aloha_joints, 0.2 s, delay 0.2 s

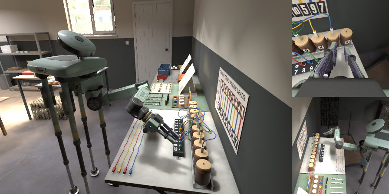R joints -35 105 84 104 -52 -80 -80, 885 -134 1002, 82 9 -57, 11 -99 0, 20. Torso joints 601. Base. Camera 1137 -781 1501, -49 79 -38, 86 51 -3
[-0.611, 1.838, 1.463, 1.814, -0.909, -1.398, -1.400, 0.17, 0.601, 0.000, 0.000, 0.000]

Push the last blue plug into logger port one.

[-0.699, 1.817, 1.343, 1.878, -1.172, -1.325, -1.108, 0.17, 0.601, 0.000, 0.000, 0.000]
